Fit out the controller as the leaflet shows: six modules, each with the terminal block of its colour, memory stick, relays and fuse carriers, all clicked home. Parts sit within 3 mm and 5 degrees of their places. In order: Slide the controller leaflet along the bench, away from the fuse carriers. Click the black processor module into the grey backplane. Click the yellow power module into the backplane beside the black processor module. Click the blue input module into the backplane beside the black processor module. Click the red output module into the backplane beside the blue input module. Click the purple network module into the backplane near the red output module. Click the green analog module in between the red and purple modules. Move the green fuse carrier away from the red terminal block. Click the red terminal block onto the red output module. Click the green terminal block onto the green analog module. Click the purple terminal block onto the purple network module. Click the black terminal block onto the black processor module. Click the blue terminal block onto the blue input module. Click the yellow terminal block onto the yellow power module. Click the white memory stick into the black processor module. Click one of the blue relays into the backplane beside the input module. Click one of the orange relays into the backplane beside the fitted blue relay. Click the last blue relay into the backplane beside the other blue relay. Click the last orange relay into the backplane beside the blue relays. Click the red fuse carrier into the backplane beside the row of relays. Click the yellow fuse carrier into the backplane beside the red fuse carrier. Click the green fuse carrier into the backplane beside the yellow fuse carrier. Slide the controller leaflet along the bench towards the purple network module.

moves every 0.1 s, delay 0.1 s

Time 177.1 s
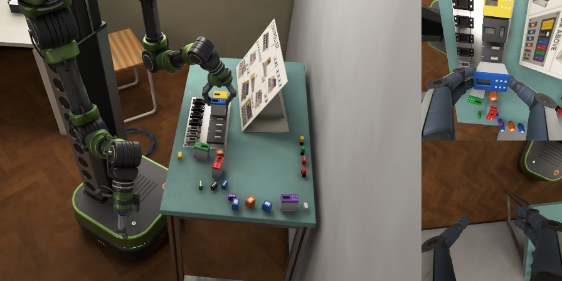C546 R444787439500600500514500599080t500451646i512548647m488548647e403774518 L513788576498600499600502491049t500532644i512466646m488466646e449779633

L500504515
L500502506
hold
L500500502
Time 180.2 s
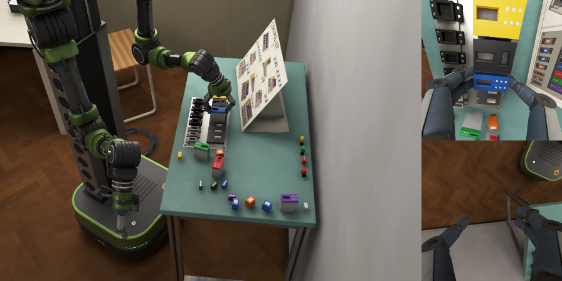C546 R443787439500600500514500599080t500451646i512548647m488548647e403774518 L513808584498600500599502490049t500532644i512466646m488466646e439779643

L499507501
L499502501
L499499501
L499497501
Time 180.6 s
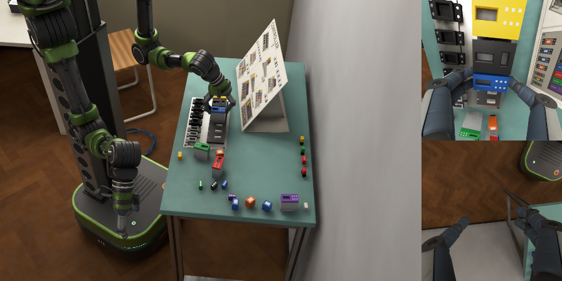C546 R443787439500600500514500599080t500451646i512548647m488548647e403774518 L513808584498600500599502490049t500532644i512466646m488466646e439779643

L499497501
hold
hold
hold
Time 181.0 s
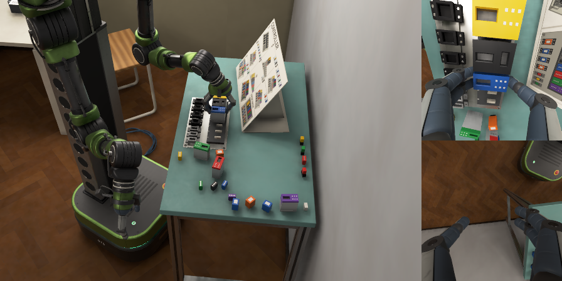C546 R444787439500600500514500599080t500451646i512548647m488548647e403774518 L513808584497600500599503490049t500532644i512466646m488466646e439779643

R501498503t500501500i500499500m500499500 L499499500t500483496i500515498m500515498
R504498506 Lt500499500i500501500m500501500
R512498516500501499500 Lt500501500i500499500m500499500
R523499528500502498500 L499498501t500502500i500498500m500498500
R536502544500503498500 L499492501t500503500i500497500m500497500
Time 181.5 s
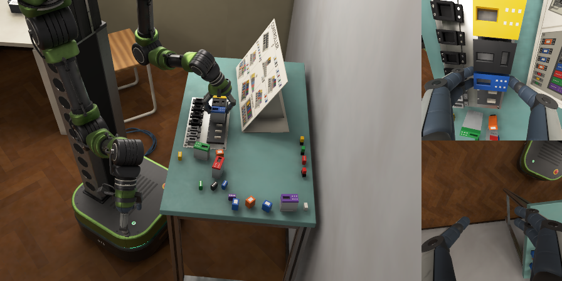C546 R446787441501600500514500599078t500452646i512547647m488547647e404774519 L513808584497600500599503490054t500535644i512464646m488464646e439779643

R546505556499504497500 L500483502t500505500i500496500m500496500
R552507563499504497500 L502468505500498500500t500505501i500497500m500497500
R554508565499504496500 L505455512500495500500
R555509566500504496500 L513450528500488499500
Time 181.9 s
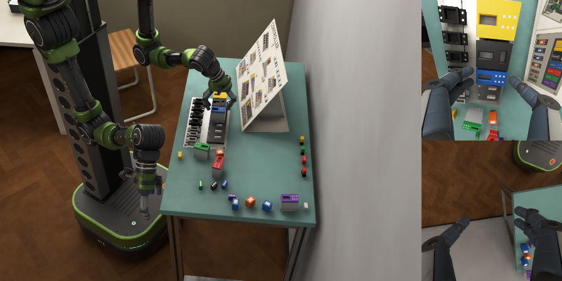C546 R461788459504600498518501598078t500452646i512547647m488547647e405775525 L514801584498600500600502491062t500540645i512461646m488461646e440779642

R555510566500504496500 L520454545500480499500
R555510566500504496500 L527466558500474499500
R555511566500504496500 L529478564501471499500
R554512566500505496500 L527491559501474499500
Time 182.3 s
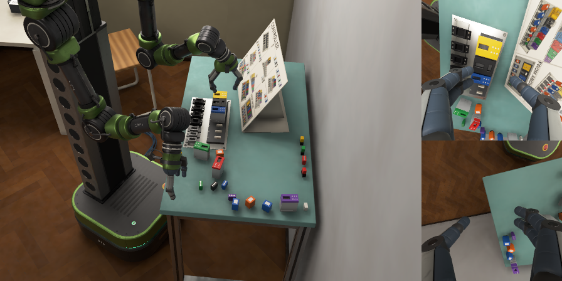C546 R479792480507600497523501597078t500452646i512547647m488547647e409776531 L520787598499600499599502513063t500541645i512460646m488460646e444779638

R554513566500505496500 L521499548502479499500
R554513565500504496500 L513504531501487499500
R553514564500504497500 L507505517501492499500
R547514557500503497500
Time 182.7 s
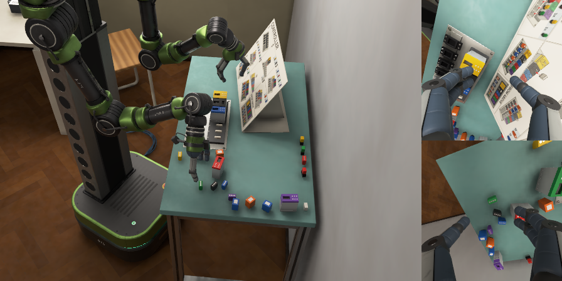C546 R498796501511599496528501596078t500452646i512547647m488547647e417774536 L527787613500600499594501534063t500541645i512460646m488460646e446779636

R539513548500503497500
R526510532 L499500500501500500500
R515507519
hold
